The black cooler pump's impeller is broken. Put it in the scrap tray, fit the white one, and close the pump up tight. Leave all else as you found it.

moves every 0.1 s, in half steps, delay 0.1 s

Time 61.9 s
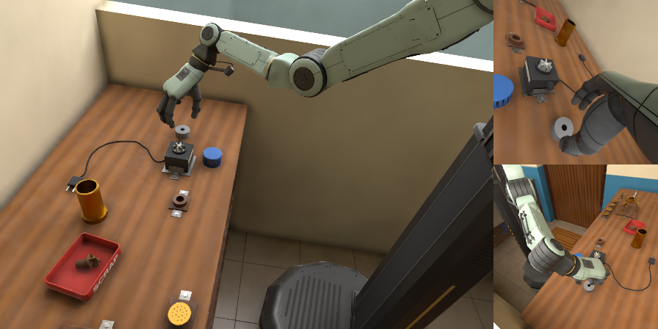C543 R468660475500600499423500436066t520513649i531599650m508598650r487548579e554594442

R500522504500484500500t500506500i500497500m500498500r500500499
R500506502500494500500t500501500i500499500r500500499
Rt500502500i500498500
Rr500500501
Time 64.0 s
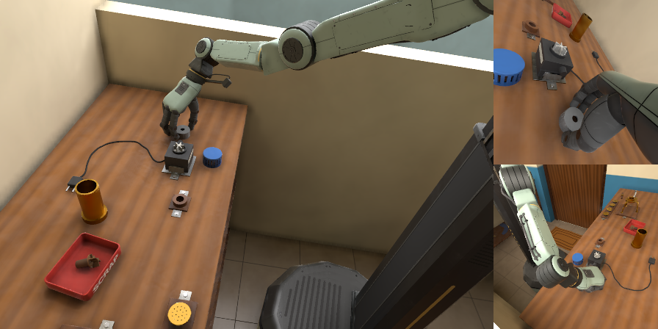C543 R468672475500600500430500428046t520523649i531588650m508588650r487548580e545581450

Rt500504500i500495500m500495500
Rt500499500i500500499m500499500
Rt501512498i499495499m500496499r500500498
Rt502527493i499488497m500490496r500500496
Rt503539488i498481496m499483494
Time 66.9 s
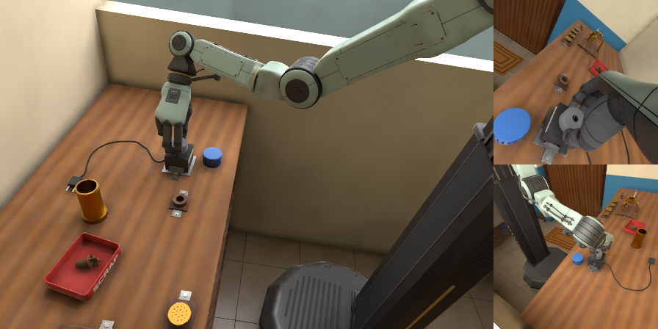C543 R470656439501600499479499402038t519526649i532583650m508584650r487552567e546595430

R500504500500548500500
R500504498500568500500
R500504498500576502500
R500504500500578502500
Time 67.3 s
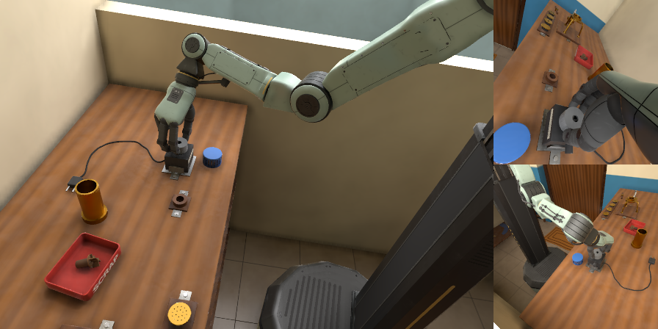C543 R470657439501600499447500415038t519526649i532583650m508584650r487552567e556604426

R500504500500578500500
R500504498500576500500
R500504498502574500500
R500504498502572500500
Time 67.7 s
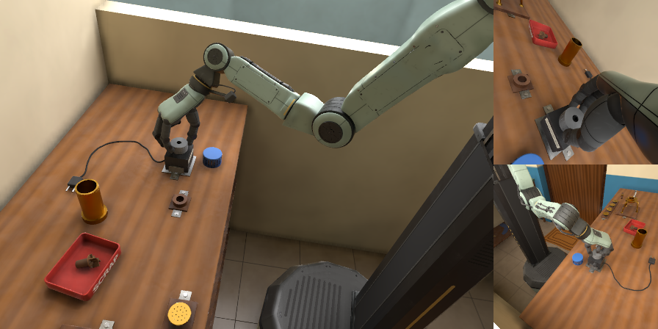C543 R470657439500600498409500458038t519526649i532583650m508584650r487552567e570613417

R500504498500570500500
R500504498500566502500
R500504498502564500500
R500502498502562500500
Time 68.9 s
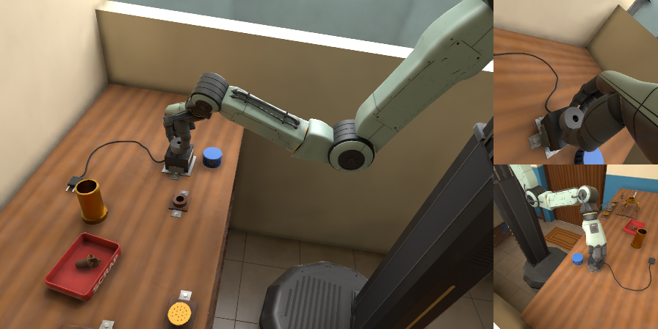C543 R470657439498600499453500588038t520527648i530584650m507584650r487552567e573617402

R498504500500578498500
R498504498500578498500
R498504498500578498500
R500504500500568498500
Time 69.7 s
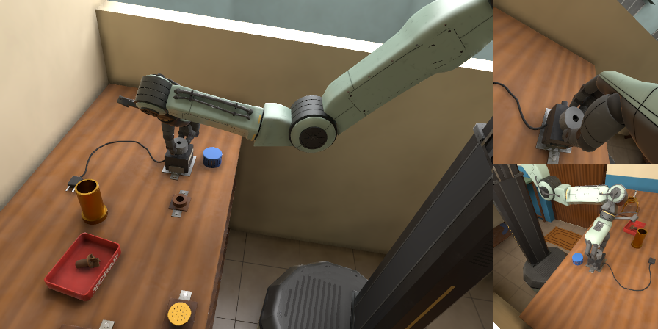C543 R470657439499600501540499592038t520527648i530584650m507584650r487552567e548604401

Rt502525494i499487497m500488496
Rt500506499i500497499m500497499
R498504500498498500500t500499500i500501500m500501500
R498504500498496500500
R498502500500494500500i499501500
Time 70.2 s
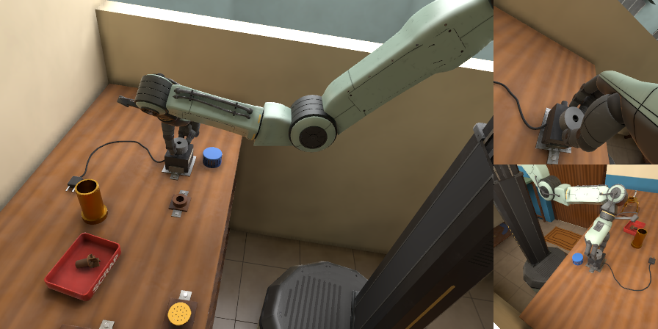C543 R470657439499600501539500592041t520525649i531585650m507585650r487552567e548604401

R498502500500492498500t500499500m500501500
R500502498500482498500t500497500i500504500m500503500
R500502500500456500500t500494500i500507500m500507500r500498504
R500500500500432502500t500496500m501506500r500497507
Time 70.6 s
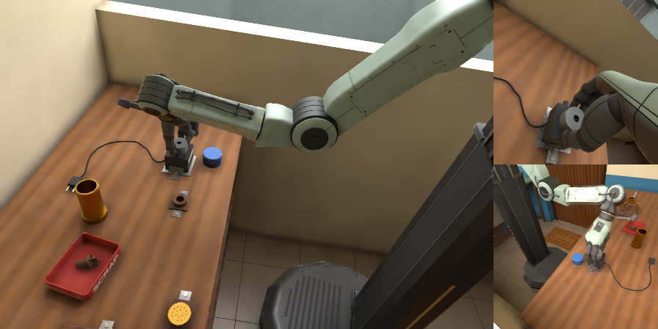C543 R470657439501600500531500595045t520523649i530587650m507587650r487552567e550605401

R502498500500422502500t499499500i500502500m501503500r500498509
R502498500500422502500r500499507
R500500500500424500500r500500505
R500500500500426500500
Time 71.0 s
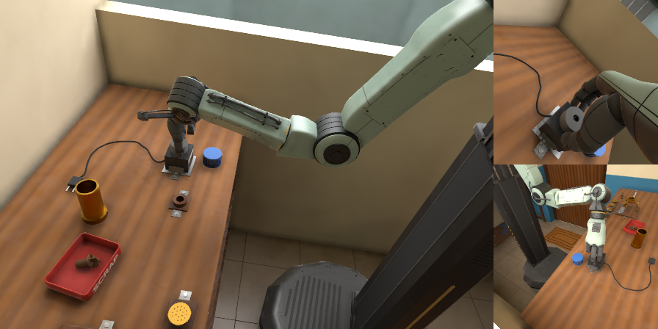C543 R470657439500600500477500597053t520520649i530593650m508592650r487549576e566614401

R500500500500428502500r500500502
R500498502500432502500
R500498502498434502500
R500498500498436502500
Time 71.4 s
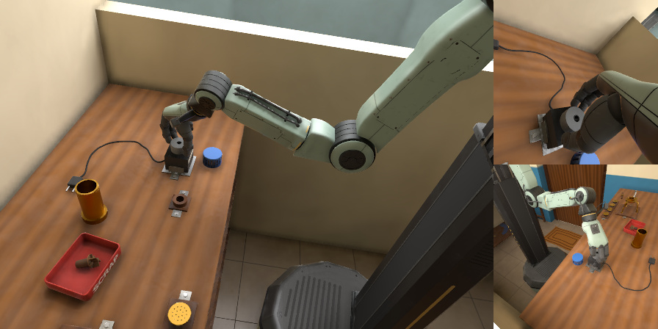C543 R470657439501600500430500571053t519520649i530592650m508592650r487549580e577618403

R500500500500438502500
R500500500500438502500
R500500500498438502500
R498498502498438502500
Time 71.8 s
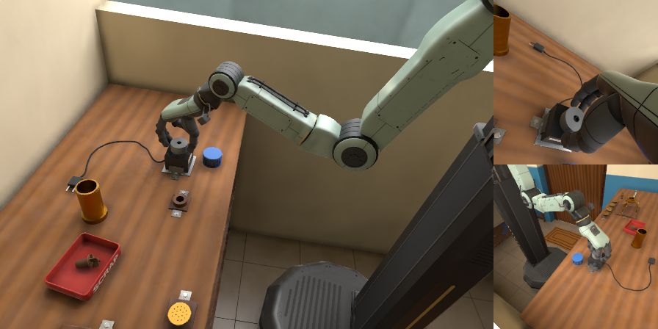C543 R470657439501600501405500530053t519520649i530592650m508592650r487549580e580619406

R498498502498436500500
R500500502498434500500
R500500502498432500500
R500500500498428500500
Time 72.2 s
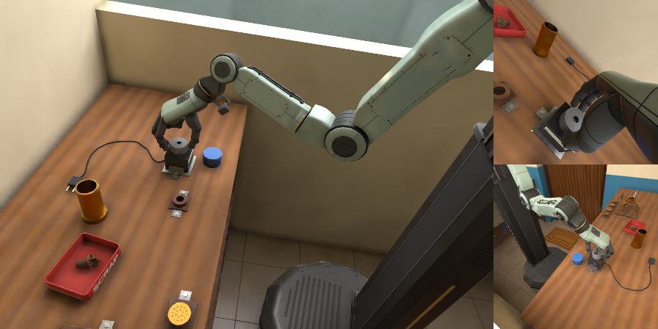C543 R470657439500600501402500481053t519520649i530592650m508592650r487549580e575616412

R500498500498426498500
R500498500500424498500
R498498500500422500500
R500498500498422498500
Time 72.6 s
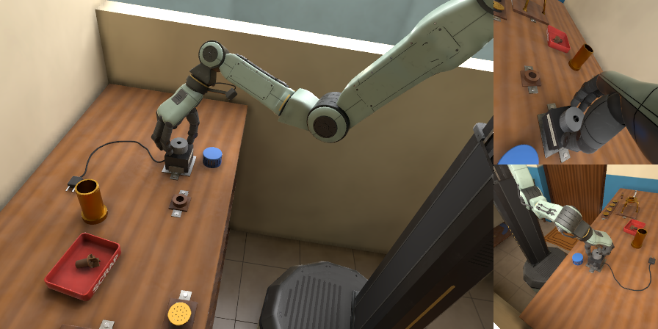C543 R470657439500600501427500432053t519520649i530592650m508592650r487549580e564609421

R500498500498422498500
R500496500500430498500
R500496500500462498500
R500498500500488498500
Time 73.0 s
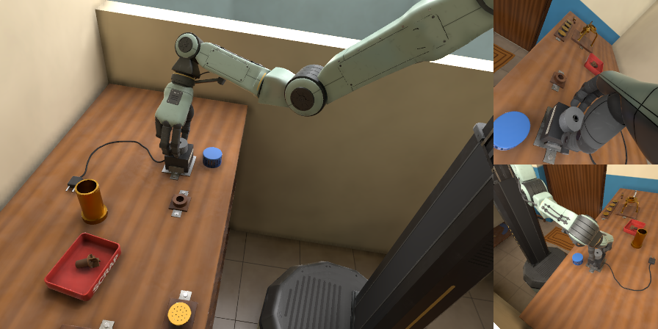C543 R470657439499600500476500403053t519520649i530592650m508592650r487549580e548597429

hold
hold
R500500500500502500500t500502500i500498500m500498500
R500500500500504500500t500505500i500495500m500495500
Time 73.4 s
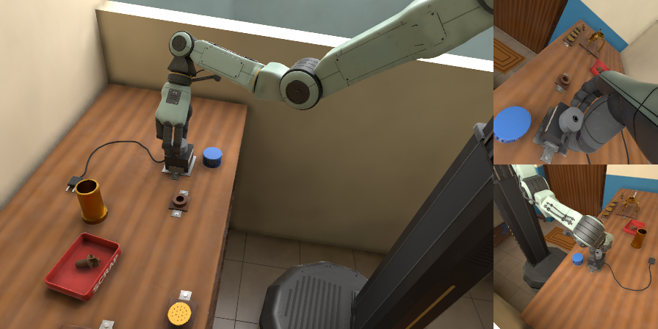C543 R470657439500600500481500402053t519520649i530592650m508592650r487549580e547595429

R500500500500504500500m500495500
R500500500500504500500t500504500i500495500m500495500
R500500500500504500500t500499500i500496500m500495500
R500500500500504500500i500496500m500495500
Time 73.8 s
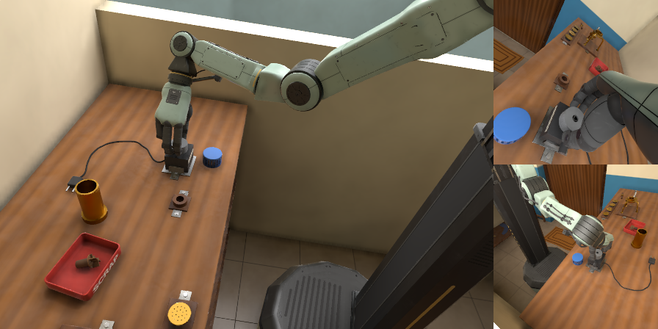C543 R470657439500600500479500402044t519524649i530587650m508587650r487549580e547596429

R500500500500508500500t501507499i500498500m500497499
R500500500500516500500t502523495i499492498m500492497r500500497
R500500502500540500500t504536490i499485496m499486494r500500496
R502500500500564500500t504538488i498483495m499484494
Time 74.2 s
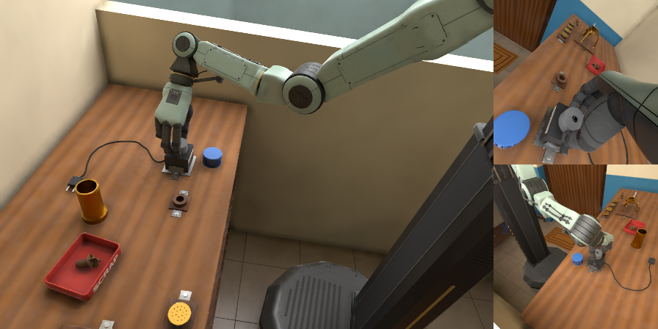C543 R470657439500600500471500404041t519525648i530585650m508584650r487549579e549598428

R502500498500576500500t504538488i498481495m499482494r500500497
R500500498500578502500r500500497
R500500498500578502500r500500497
R500500498500576500500r500500497
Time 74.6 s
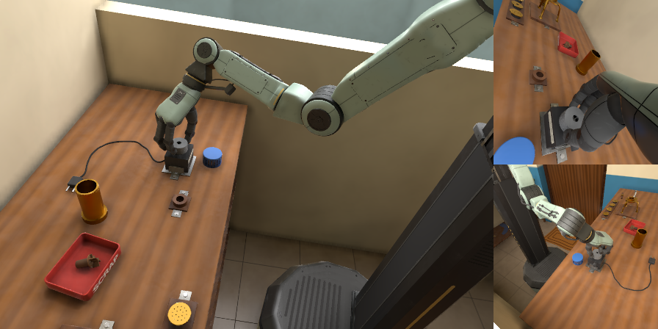C543 R470657439500600500426500433038t519526648i531584650m508584650r487549574e563609422

R500500498500574500500r500501497
R500500498500572502500
R500500498502568502500r500501497
R500500498502562500500
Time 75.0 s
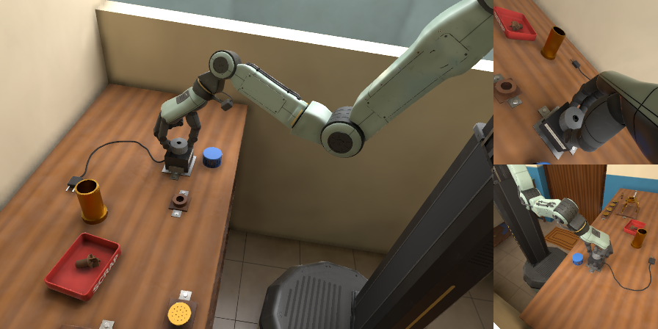C543 R470657439500600499401500483038t518527648i531584650m508584650r487550571e575616412

R500500498500562500500
R500500498500562500500t506537488m500482493r500502499
R500500498502562500500
R498500498502562498500
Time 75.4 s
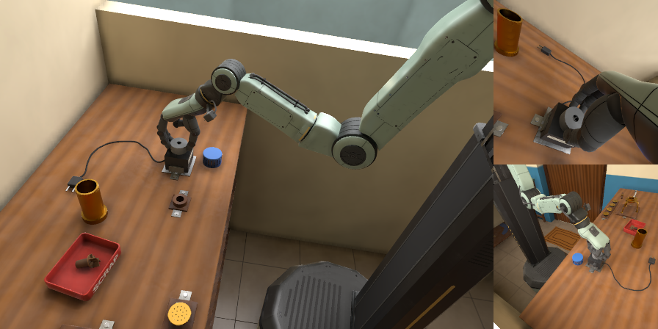C543 R471657439500600499405500531038t518527648i531584650m508584650r487551568e580619406

R498500498502562498500
R498500498502562500500
R498500498500564500500
R498500498500566498500
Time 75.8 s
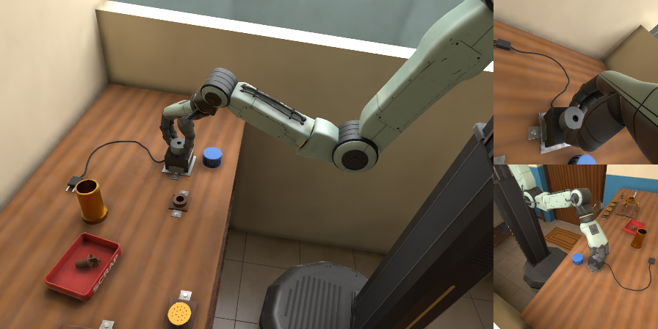C543 R471657439499600500430500571038t519527648i531584650m508584650r487552568e578618403

R498500498502572498500
R498500498502576498500
R498500498500578498500
R498500500500578496500
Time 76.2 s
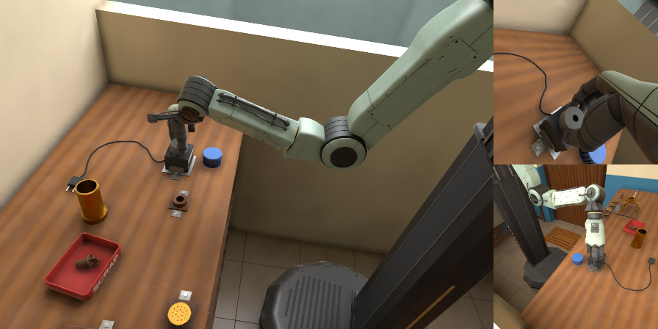C543 R471657439499600500477500597038t519527648i531584650m508584650r487552568e567614401

R498500500500578496500
R498500500500572498500
R498500500500544498500
hold
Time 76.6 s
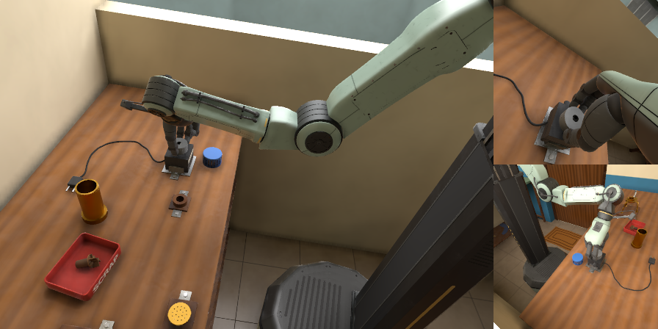C543 R471657439499600500534500594038t518527648i531584650m508584650r487552568e550605401

Rt507538488
hold
Rt505529492i498486496m499486495
Rt501510498i499495499m500495499
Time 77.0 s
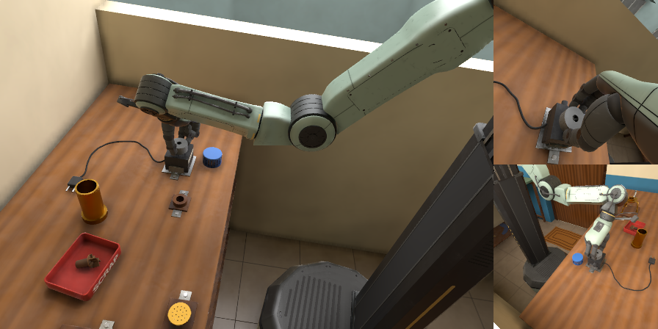C543 R471657439500600500540500592038t519527648i531584650m508584650r487552568e548603401

Rt499500500i500501500m501500500
R500500500500496500500t500499500m500501500
R500500500500494500500i500501500
R498500498500492498500t501500500m500501500
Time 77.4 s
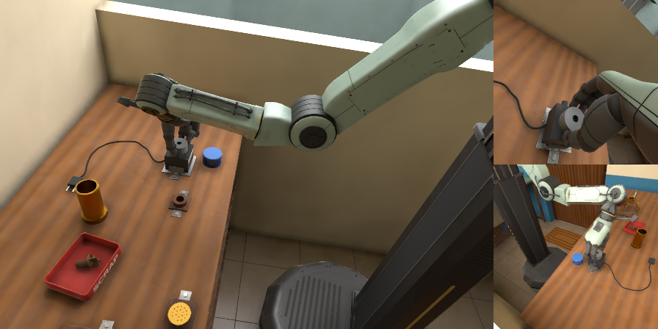C543 R471657439499600500538500592043t518524649i531586650m508586650r487552568e548604401

R498500500500486498500t500498500i500503500m500503500
R500500500500460500500t500494500i500507500m501507500r500498503
R500500500500434500500t501496500m500507500r500499506
R502500500500424500500t501498500i500502500m500503500r500499506
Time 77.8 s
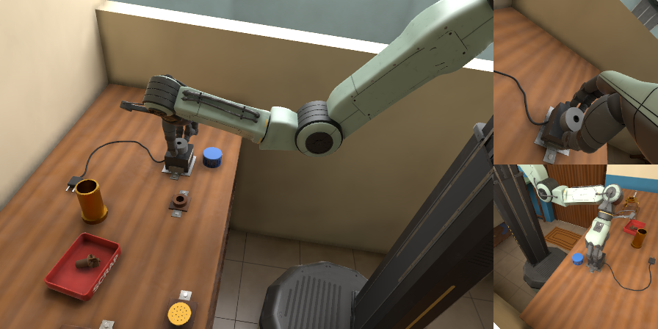C543 R470657439500600500517500599052t518520649i531591650m508591650r487551570e553607401

R502500500500422502500r500499506
R502502500500424502500t500501500m500498500r500498505
R502502500500426502500m500499500r500498505
R500500500500428502500
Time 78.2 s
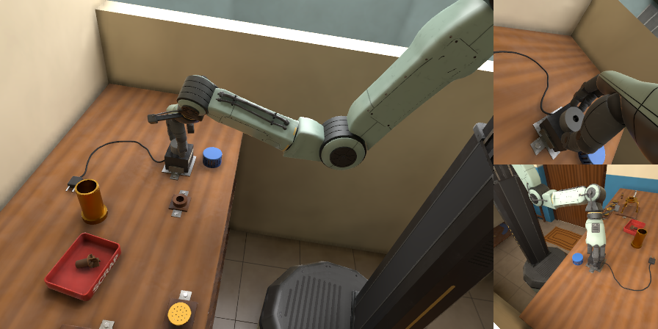C543 R470657439500600500460500592053t519520649i531592650m508592650r487549577e568615401

R500500500500430502500
R502500500500432500500
R502500500498436500500
R500500500498438502500
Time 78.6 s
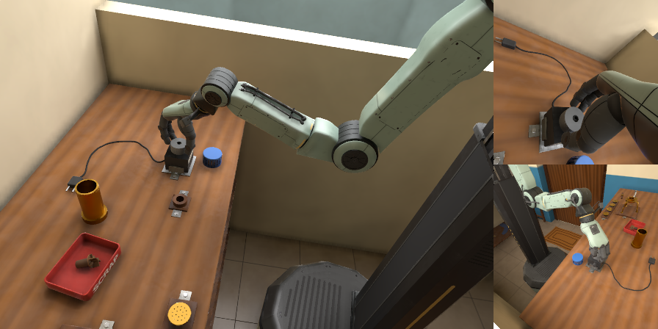C543 R471657439501600501419500559052t519520649i531592650m508592650r487548580e578618403

R498500500498438502500
R500500500498438500500
R500500502500436500500
R500500502500436502500
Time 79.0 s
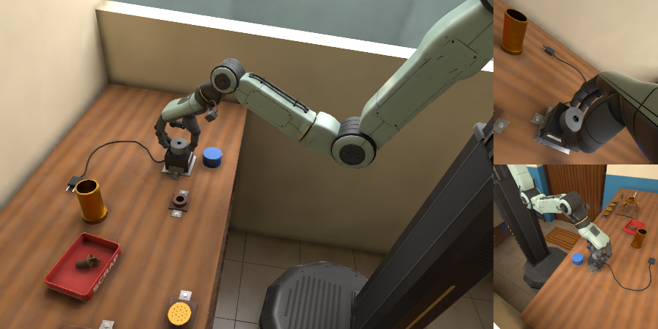C543 R470657439501600500401500515052t519520649i531592650m508592650r487548580e579618407

R500500500498436500500
R500500500498432500500
R500500500498428500500
R500500500498426498500
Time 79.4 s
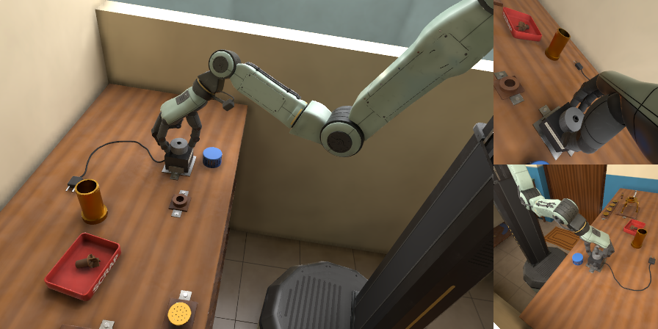C543 R471657439499600501406500465052t519520649i531592650m508592650r487548580e574615414

R498500500498424498500
R498500500498422498500
R500500500498422498500
R500498500498422498500
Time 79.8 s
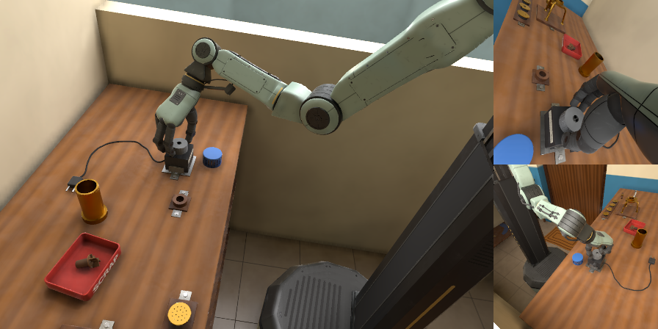C543 R470657439500600500442500419052t519520649i531592650m508592650r487548580e561607423

R500498500500426498500
R500496500500454500500
hold
hold
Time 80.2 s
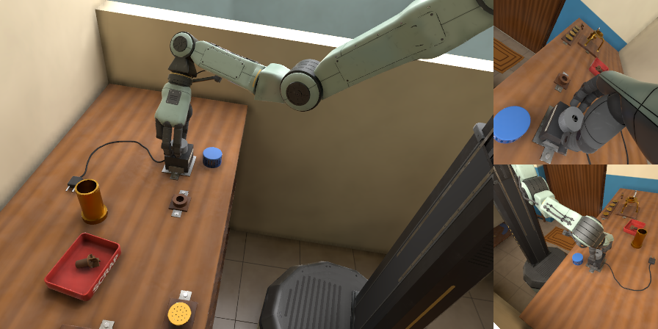C543 R470657439499600500480500402052t519520649i531592650m508592650r487548580e547596429

R502498500500500498500
hold
hold
R500502500500502500500t500502500i500498500m500498500
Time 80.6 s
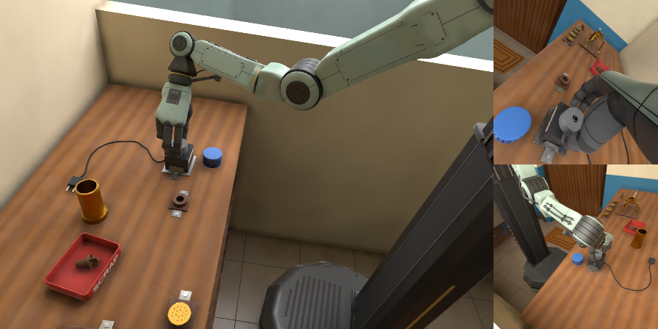C543 R470657439500600500481500402052t519520649i531592650m508592650r487548580e547596429

Rt500505500i500495500m500495500
R500500500500504500500m500495500
R500500500500504500500t500504500i500495500m500495500
R500500498500504500500t500499500i500495500m500495500
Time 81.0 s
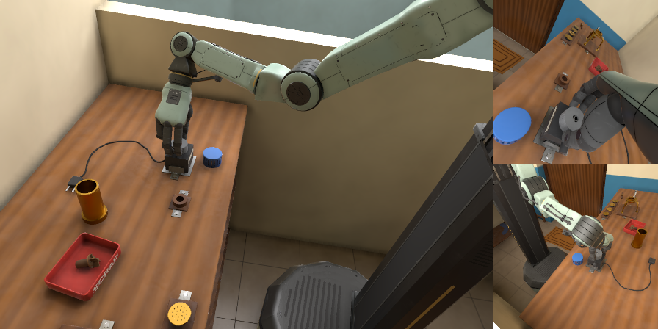C543 R470657439500600500478500402044t519524649i531587650m508587650r487548580e547596429

R500500498500504500500t501500500i499500500m500499500
R500500500500508500500t501514498i499495499m500494498r500500498
R500500502500516500500t503530493i498489497m500489496r500500496
R500500500500540500500t504539487i498482495m499483493
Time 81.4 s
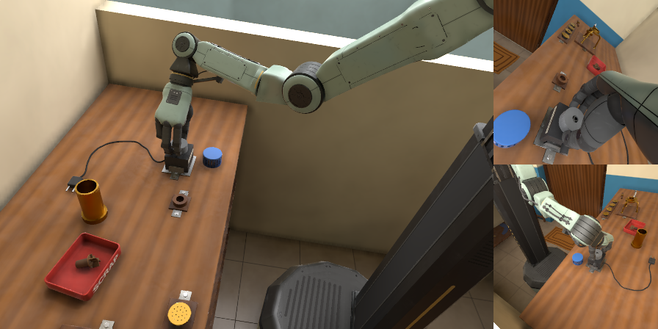C543 R470657439500600500473500404041t519525649i531585650m508585650r487548579e548597429

R500500500500564500500t504537488r500500496
R500500498500574500500t504538488i498480495m499481494r500500497
R500500498500578500500t504537488r500500497
R500500498500578502500m500482494r500501497
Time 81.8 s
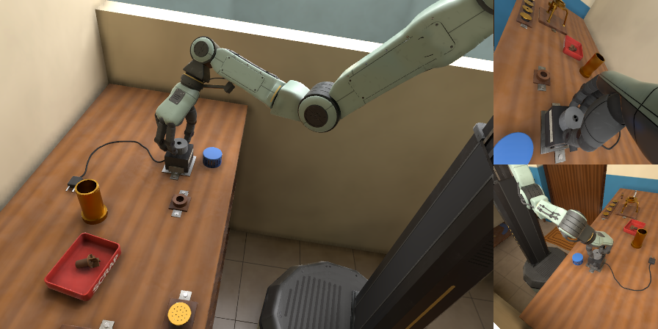C543 R470657439501600500432500427039t519526649i531585650m507584650r487548574e559606424

R500500498500576502500
R500500498500574500500i497481495r500501497
R500500498502572500500
R500500498502568500500r500501497
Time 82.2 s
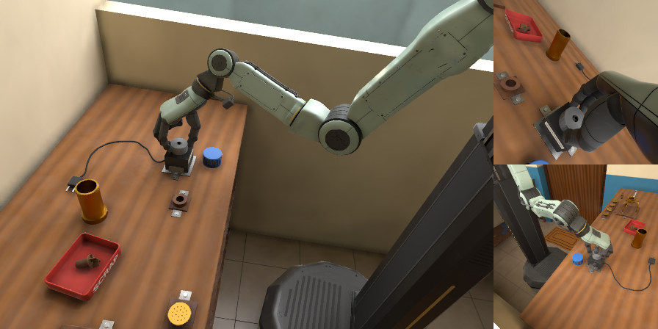C543 R470657439501600499403500477039t519526649i531585650m508584650r487549570e573615415

R500500498502564502500
R500500498502562500500
R500500498500562500500r499502499
R500500498500562500500
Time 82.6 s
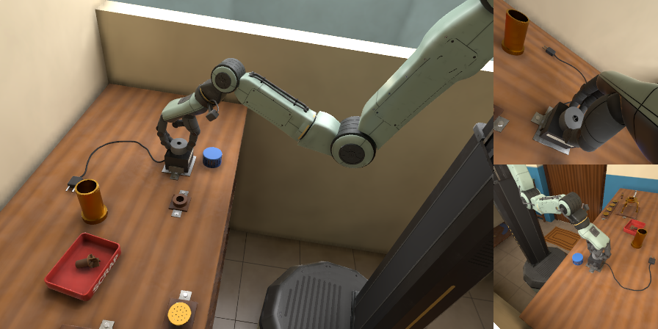C543 R470657439500600499403500525039t519526649i531585650m508584650r487550568e579618408

R500500498502562500500
R498500498502562500500
R498500498502562498500
R498500498500564498500
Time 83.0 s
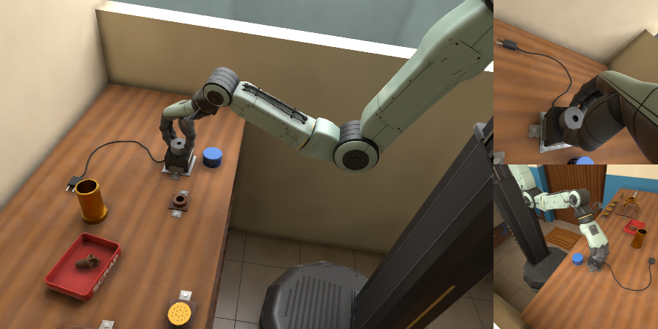C543 R471657439499600499426500567039t519526649i531585650m508584650r486552567e579619404

R498500498500568498500
R498500498502572498500
R498500498502574498500
R498500498500576498500
